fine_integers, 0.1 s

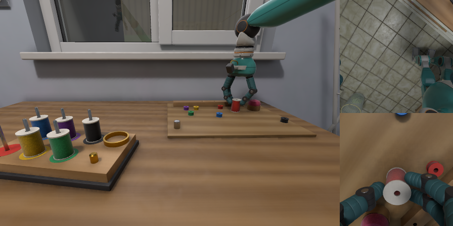R 477 -550 52, 0 -1 -100, 99 14 0, 24, tips 0 -22 145, 12 18 147, -12 20 147. L 369 379 480, 0 0 -100, 0 -100 0, 126, tips 0 75 145, 12 -74 147, -12 -74 147. Base. Head -34 20. Camera 173 -52 194, 78 -53 -34, -56 -83 0
47749,-55031,5155,20599,23637,-170,2387,0,-2198,14509,1151,1776,14675,-1152,2023,14653,36925,37946,48005,-31415,-10,17,12610,0,7515,14544,1151,-7409,14653,-1151,-7409,14653,0,0,0,-5926,3469

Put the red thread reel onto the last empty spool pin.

47747,-55034,5144,20600,23639,-171,900,0,-1455,14262,1151,1184,14470,-1152,1376,14449,36928,37941,48005,-31415,-10,17,12610,0,7515,14544,1151,-7409,14653,-1152,-7409,14653,-1,-10,-2,-5915,3466
